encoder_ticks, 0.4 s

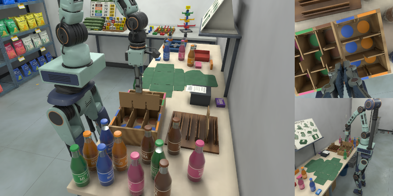R joints 18 13 6 131 -3 36 -14, 372 -79 219, 0 -1 -100, 7 -100 1, 3. Torso joints 443. Base. Camera 617 -853 655, -22 83 -52, 97 26 0
2254,2197,2113,3535,2018,2457,1884,3,443,0,0,2048

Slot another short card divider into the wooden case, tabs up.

2253,2248,2110,3545,2015,2399,1883,0,443,0,0,2048
